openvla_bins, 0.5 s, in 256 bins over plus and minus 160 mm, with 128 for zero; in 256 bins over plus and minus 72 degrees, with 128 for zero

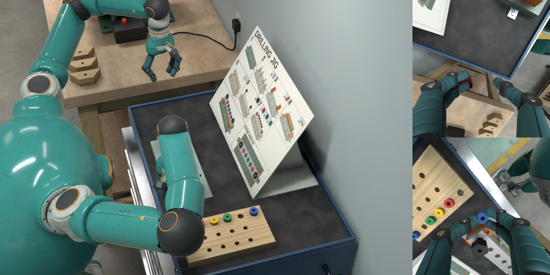R -78 151 1628, 0 71 70, -93 -25 26, 12, tips 0 -14 145, 12 15 147, -12 14 146. L -133 -194 1941, 2 72 69, -82 40 -40, 42, tips 0 30 146, 12 -29 146, -12 -29 147. Base. Camera 1313, -2 -73 -69

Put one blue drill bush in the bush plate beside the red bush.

118 62 181 127 103 104 0 128 128 127 128 127 127 128 128 128 128 128 128 128 128 128 85 128 128 128 128 128 128 128 128 128 128 128 128
